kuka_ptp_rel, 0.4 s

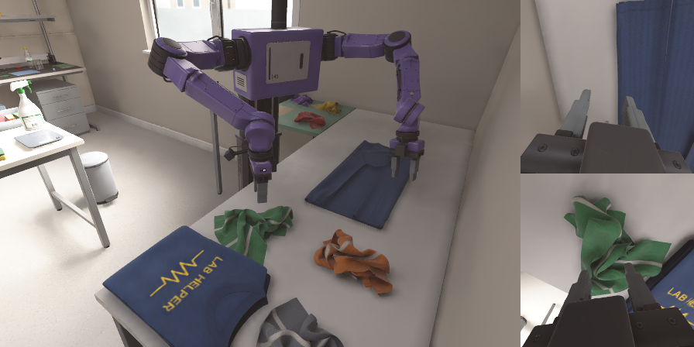R joints 107 59 48 102 -67 -72 -12, 486 -319 917, 0 1 -100, 95 -32 0, 51. L joints 99 24 52 75 -65 -60 -14, 622 162 917, 21 -1 -98, -96 -21 -20, 49. Torso joints 838. Base. Camera 1129 -674 1416, -76 42 -50, 48 88 0

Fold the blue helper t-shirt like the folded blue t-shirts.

R: PTP_REL {A1 -0.03, A2 -0.12, A3 0.02, A4 -0.07, A5 0.04, A6 -0.01, A7 0.05}
L: PTP_REL {A1 0.02, A2 0.18, A3 -0.02, A4 0.03, A5 0.04, A6 0.02, A7 -0.19}
SET_base({forward 16.0, left -0.9, turn_left -7.01})
